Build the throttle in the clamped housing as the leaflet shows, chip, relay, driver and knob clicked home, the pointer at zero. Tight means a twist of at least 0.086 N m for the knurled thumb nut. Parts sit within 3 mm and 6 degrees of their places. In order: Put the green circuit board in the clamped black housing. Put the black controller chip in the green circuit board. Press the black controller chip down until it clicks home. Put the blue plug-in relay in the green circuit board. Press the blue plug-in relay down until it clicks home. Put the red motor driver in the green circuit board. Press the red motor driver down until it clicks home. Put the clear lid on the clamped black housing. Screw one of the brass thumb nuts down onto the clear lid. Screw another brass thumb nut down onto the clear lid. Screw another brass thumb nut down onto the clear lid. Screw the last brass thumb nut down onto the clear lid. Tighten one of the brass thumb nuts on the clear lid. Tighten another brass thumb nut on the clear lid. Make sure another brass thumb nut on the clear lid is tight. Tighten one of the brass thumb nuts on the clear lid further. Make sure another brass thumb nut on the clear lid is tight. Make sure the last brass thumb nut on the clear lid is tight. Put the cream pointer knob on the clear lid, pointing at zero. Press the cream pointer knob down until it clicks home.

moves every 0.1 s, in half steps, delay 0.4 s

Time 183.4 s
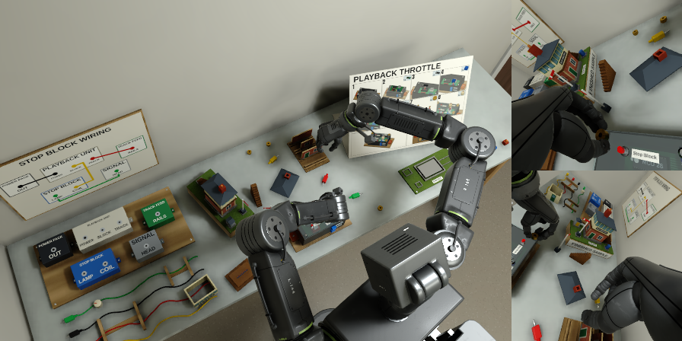C561 R559804437502600500401502484008t513525604i513554605m505536563r492534556l483533550e648766414 L536832392500600501593500463012t510474604i519452604m506446606r492466552l483467547e507747345

L496502499498568499500l500499499e428532476
L496500501500584500500i497519490l500499499e418538469
L497500501502586501500t505462477m499513493r499499499l500499499
L497500501502578501500t502465480i498517492m500510495l500499499
L501500503500554500500t498469484i498514494m499507496r500499499
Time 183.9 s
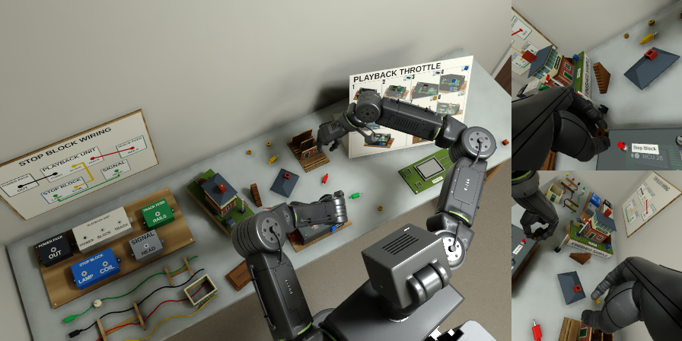C561 R559804437502600500401502484008t513525604i513554605m505536563r492534556l483533550e648766414 L537832392500600500587500451006t513471604i519452604m505453603r492466549l482466545e505748344

L502500501500530500500t494474489i498510496m497504498r500499499l500500499
Lt492481493i499507498m498500500r500499499
Lt491485494i500506498m499499500
Lt491487495
Lm500502499
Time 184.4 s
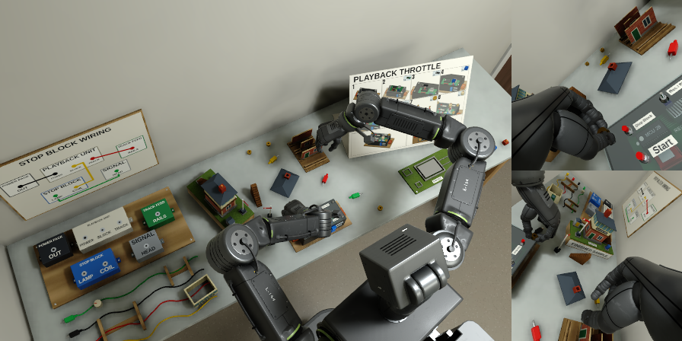C561 R558804437502600500401502484008t513525604i513554605m505536563r492534556l483533550e648766414 L536833392500600500551500414005t520471604i519452604m506455603r492465548l482465543e491752338

L496500501500518500500t494481492i499508497m500506498e496496494
L496500501499554502500t495475488i498510495m500509496e463510473
L496500501499570502500t495473487i498511495m500509496
L494500498500556500500i498509496
Lt494473487
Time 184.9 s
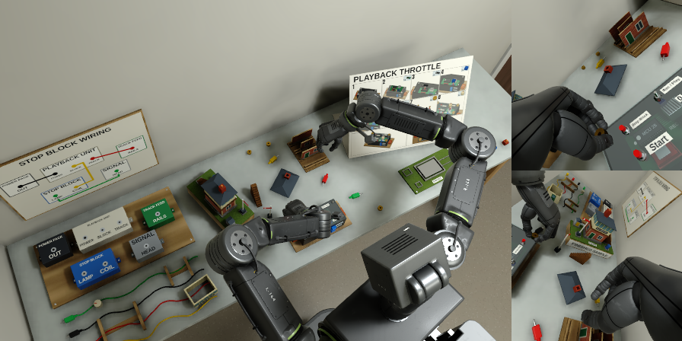C561 R559804437502600500401502484008t513525604i513554605m505536563r492534556l483533550e648766414 L537832392501600500548500412006t516471604i520453604m505452604r492464547l482465543e490752337

Lt491475488
Lt489479490i498509497m500507497
L496500501t488481491i499507497m500505498
L496500501500504500500t489484493i499506497m501504498
L496500501500534500500t490486494i499504498m501503498e473520481
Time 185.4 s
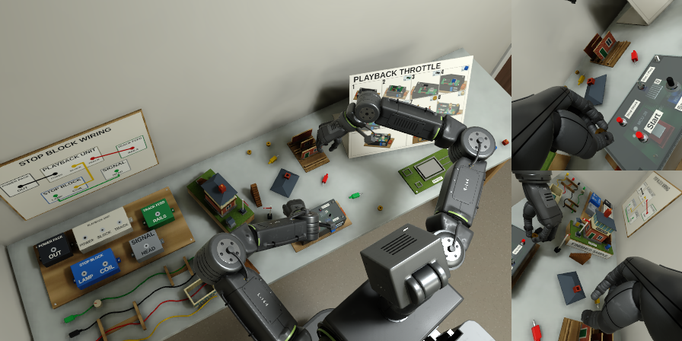C561 R558804437502600500401502484008t513525604i513554605m505536563r492534556l483533550e648766414 L537833392500600500516500401003t518469604i519454604m504453604r492464547l482465543e484753332

L496500501500568500500t491487495i499503499
L496500501500566500500t490484493i499504498m500504498e466516470
L494500500502542501500t490479490i499507497m500508496
L493500502502518501500t492477489i499509496m499509496
L495500503t494473487i498511496m499511495
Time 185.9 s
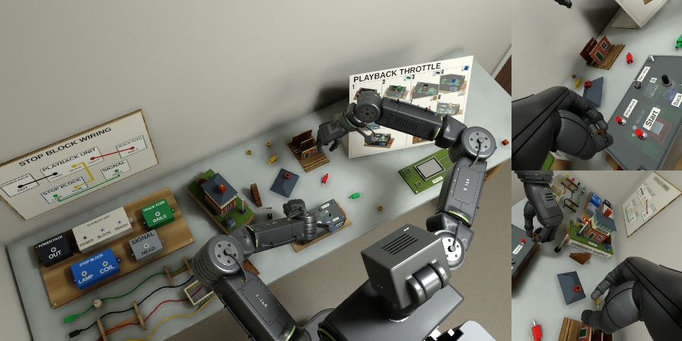C561 R559804437502600500401502484008t513525604i513554605m505536563r492534556l483533550e648766414 L537832392500600500506500400006t517471604i519453604m505451604r492464547l482465543e483754331

Lt495472486m499512494
Lt495473486i498507497
L493500502500518500500t494476489i498505498m500510496
L494502500497554501500t493479490i499503498m500509496
L493502502499572502500t492481491m500508496e515456499
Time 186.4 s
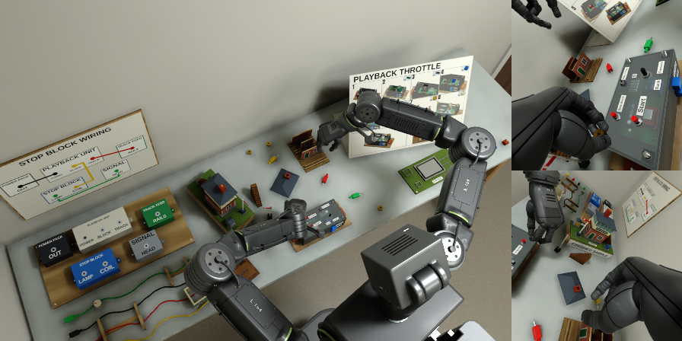C561 R559804436502600500401502484008t513525604i513554605m505536563r492534556l483533550e648766414 L538832392500600500481500402004t514470604i520456603m505451604r492464547l482465543e478756327

L494500504502554501500t492486494i499503499m500506497
L494500504503528499500m500508497
L494500504503510499500t492480490i499507497m500511495
Lt491479490i499508496
Li499507497m500510495
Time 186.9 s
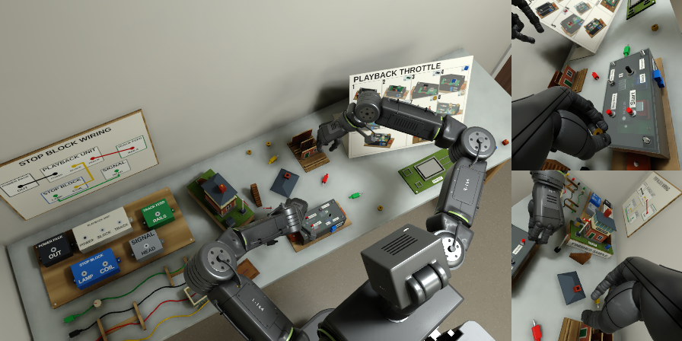C561 R559804437502600500401502484008t513525604i513554605m505536563r492534556l483533550e648766414 L537833391499600498455498411004t515469603i520454603m505450604r492464547l482465543e479752327

Lt490478489
Rt500497500i500504501m500500502
Rt500487502i500515502m499503517
Rt500475501i504526501m499521535
Rt500470498i504526498m499542537
Rt500477497i506519497m501548523
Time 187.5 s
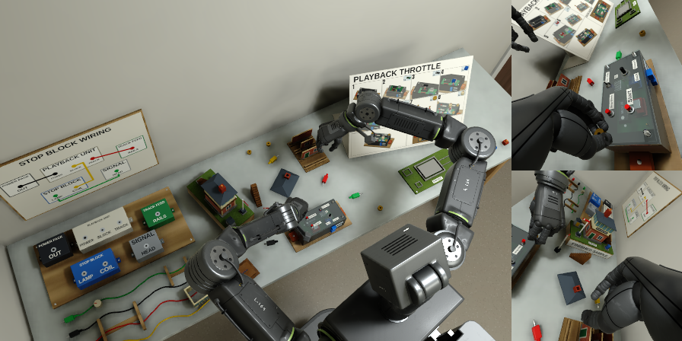C561 R559804436502600500401502484008t513525604i513554605m505536563r492534556l483533550e648766414 L537833392500600500448500414004t517469604i520455603m506451604r492464547l482465543e480750327

Rm501531507
Rm501516500
hold
L499500497500500500500
hold
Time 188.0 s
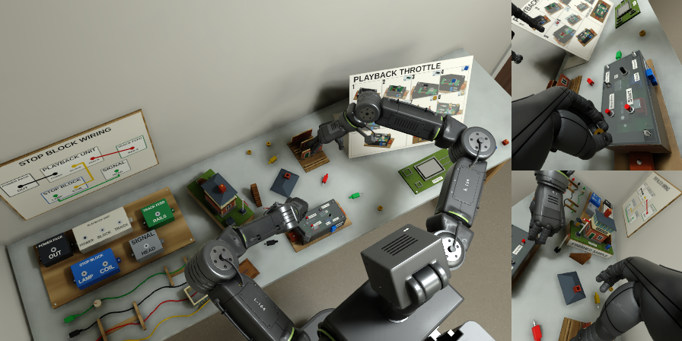C561 R559804436502600500401502484073t512494604i517585605m504574605r492534556l483533550e648766414 L537833392500600500448500414004t517469603i520455603m506451604r492464547l482465543e480750327

hold
hold
L499498496
hold
Lt489479490m499511495
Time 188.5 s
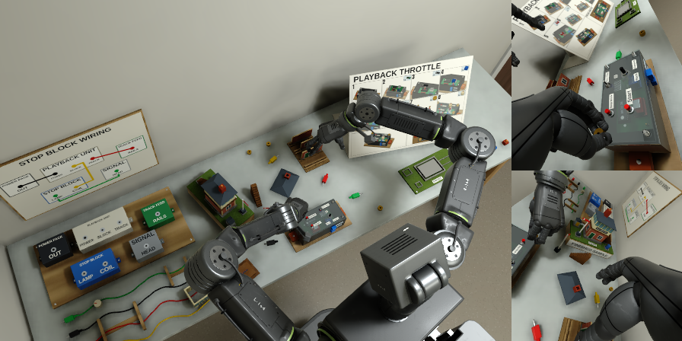C561 R558805437502600500401502484081t512489603i519589604m505590605r492534556l483533550e648766414 L537833391500600499449499414004t517469603i520455603m506450604r492464547l482465543e480750327

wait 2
Lm500513494
L499500497500500500500
hold
Li498505498m499511495
R494502498500502500500t500504501i500496501m500495500 L499500497t494487495i499503499m499507497
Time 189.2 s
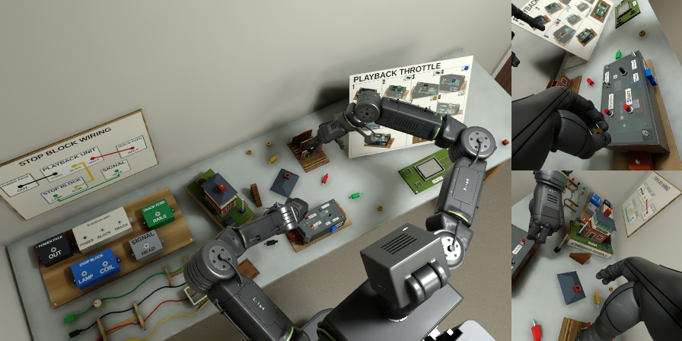C561 R558804437502600500401502484081t512489603i519589604m505590605r492534556l483533550e648766414 L537833391500600499449500414003t516468603i520455604m505449605r492464547l482465543e480750326

R480510504500508500500t500510501i500490501m500490500 L497500503t499498500i500501500m500501500
R462520513500514500500t500513501i500487500m500488500 L494494504t500501500i501500500m501500500
R443530519500524500500t500513500i501489500m500488500 L493478502t500501500i500499500m500499500
R426540526502534501500t500512500i501489500m500488500 L485460495t498501500i500498500m500498500
R410548531502546501500t500512500i500488500m500488500 L469448479t498501499i499498499m500497499
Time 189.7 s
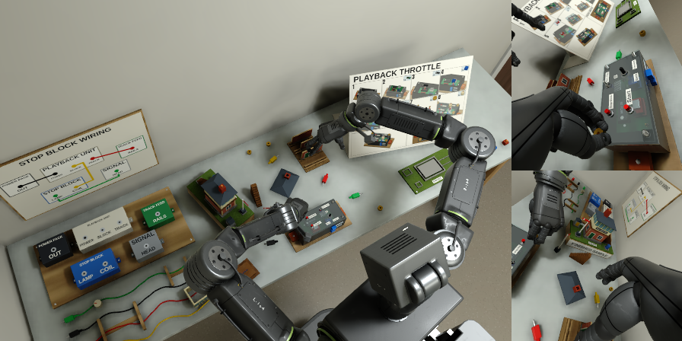C561 R558805437502600500401502484081t513490603i519588605m505589605r492534556l483533550e648766414 L537832391500600499449500414004t515469604i520454604m506449605r492464547l482465543e480750326

R400554535501556503500t500512500i500489500m500488500 L448448460t498506500i500493500m500494500r500500501l500501502e472462438
R394558535503564503500t500510499i499497499m500496499r500500499 L427452440t498507500i500492501m499496500r500500503l500501503e457470414
R391560536503568503500t500499500i500499500m500499500 L412456429r500501503l501502505e446484394
R389560537503568503500t500501500i500497500m500497500e376496512 L403462422t498503500i500496501r500502505l500500503e441502380
R388560539503568503500t501513497i500492499m500493498l500500499 L402466421500502500500r500501503l500500503e442514374
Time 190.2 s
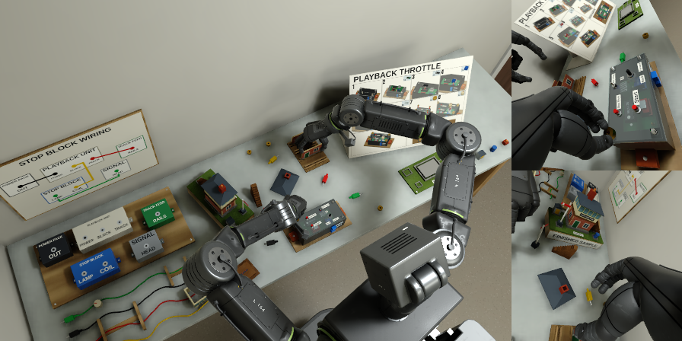C561 R546812442502600499400502503046t513510605i520568606m505569605r492534556l483533550e638766418 L535827391500600499449499414010t516472604i520452604m507447605r492464547l482465543e479746323

R393558538504564501500t500501500i500499500m500499500l499500500 L408470428r500499503e451524381
R400556537506558502500t500505500i500497500m500498500l500501500 L420474436r500500502
R412548532506548502500t500495501i500502500m500501501r500500501l500500501 L435478447500500500500
R426542526504538501500 L452482461l501500501
R443532521503528503500i500502500 L472488476r500500501
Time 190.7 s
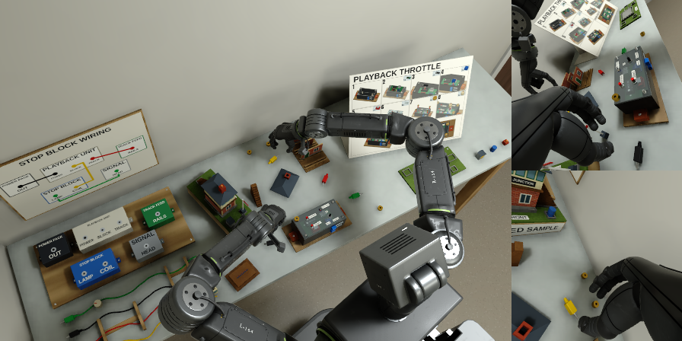C561 R524825450501600498413502549028t513520604i520560605m505560604r492534555l482533550e615765421 L517818378500600500449500414023t513479604i520443605m506443605r492466552l482466548e468742301

R460522514501518503500
R477512507501510503500 Lr500501501l500501501
R491506503
R498500499502502501500
hold
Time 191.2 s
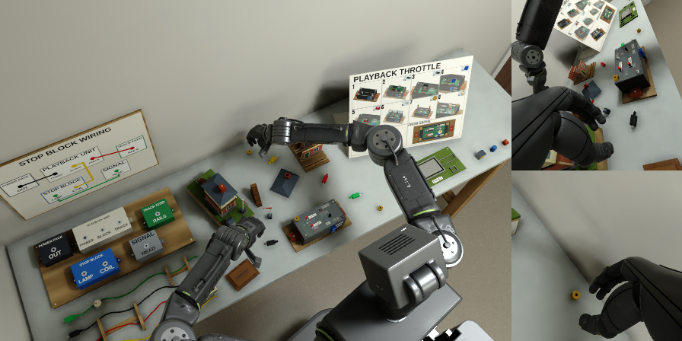C561 R506835457501600499433501574028t513519604i520560605m505560605r492534556l482533550e591771418 L503814368500600501448501414023t513479604i520443605m506443605r492466555l482466549e462747283

R503498499
hold
L503500499
R504500499
R506500502 L504500499
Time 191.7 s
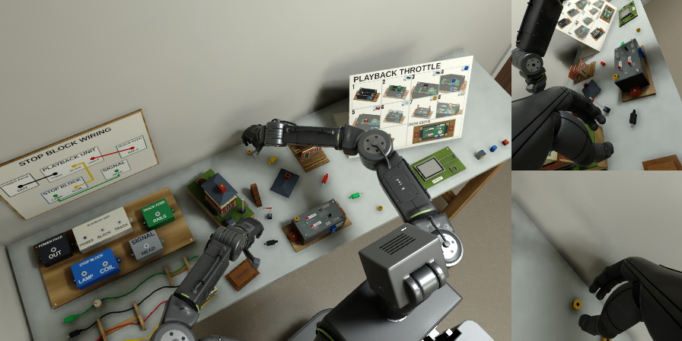C561 R502837458500600500437500577029t513519604i520560605m505560605r492534556l482533550e587773416 L503814367500600500448500414023t513479604i520443605m506443605r492467556l482467550e462748283

L504500501
hold
R503498499
hold
hold
R494512504
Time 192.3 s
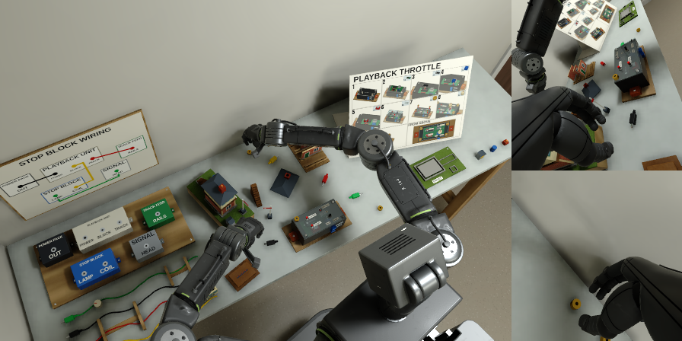C561 R503837459500600500437500578029t513519604i520560605m505560605r492534556l482533550e587773416 L503814368500600500448500414023t513479604i520443605m506443605r492467556l482467550e462747283

R488528511
R486546512
R487552508
R494550504
R498540499
R503524499
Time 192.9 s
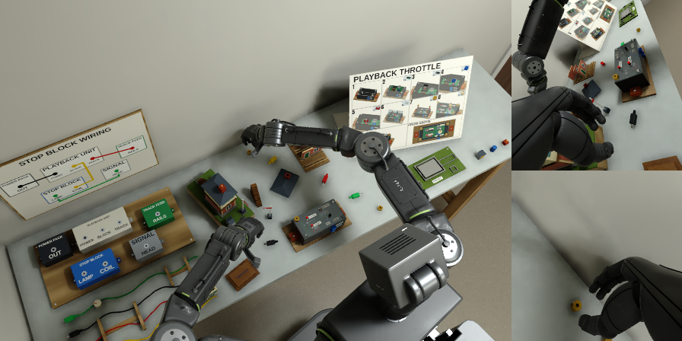C561 R502840460500600500437500578029t513519604i520560605m505560605r492534556l482533550e585775415 L503814368500600500448500414023t513479604i520443605m506443605r492467556l482467550e462747283

hold
hold
hold
hold
hold
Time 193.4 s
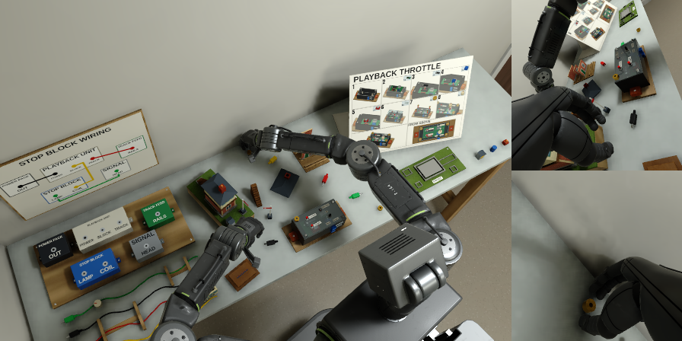C561 R500848461500600500437500577029t513519604i520560605m505560605r492534556l482533550e581782413 L503814368500600500448500414023t513479604i520443605m506443605r492467556l482467550e462747283

hold
R501498496
hold
hold
R503498497
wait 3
Rt500504500i500496500m500496500
hold
Rt500504500i500496500m500496500
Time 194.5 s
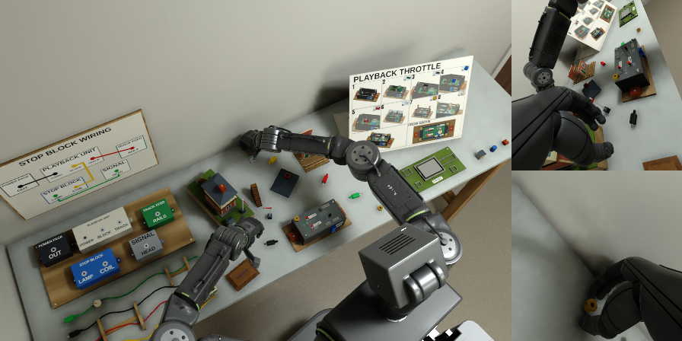C561 R500849461500600500437500577029t513519604i520560605m505560605r492534556l482533550e581782413 L503814368500600500448500414023t513479604i520443605m506443605r492467556l482467550e462747283

Rt500503500i500496500m500496500
Rt500503500i500496500m500496500
Rt500503500i500496500m500496500
Rt499503500i500496500m500496500
Rt499503500i500496500m500496500
Rt500504500i500496500m500496500
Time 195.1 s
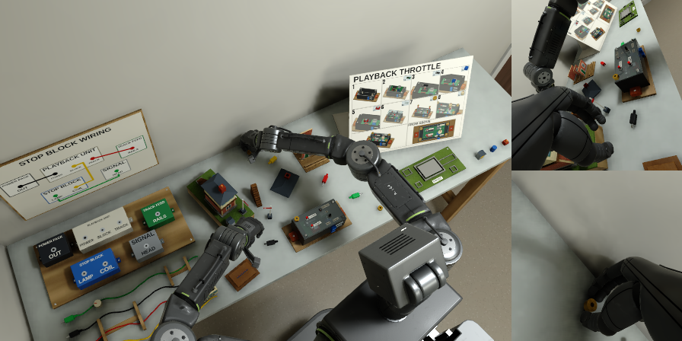C561 R500849461500600500437500578020t513523604i520555605m505555605r492534556l482533550e581782413 L503814368500600500448500414023t513479604i520443605m506443605r492467556l482467550e462747283

Rt500499500i500496500m500495500
Rt500501500i500499500m501500500
Rt501506498i499499499m500499499r500500499l500500499
Rt501512497i499498499m500498498r500500497l501500498
Rt501513496i499495498m499495497
